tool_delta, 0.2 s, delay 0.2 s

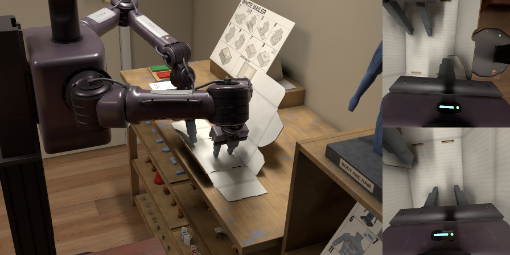R 113 811 1333, -13 92 36, 93 -1 36, 40. L 16 792 1381, 18 93 -33, -94 5 -35, 0. Base. Camera 829, 1 48 88, 100 -1 0

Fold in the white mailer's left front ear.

R496498508501499500501 L451474465503500495500 B500500500
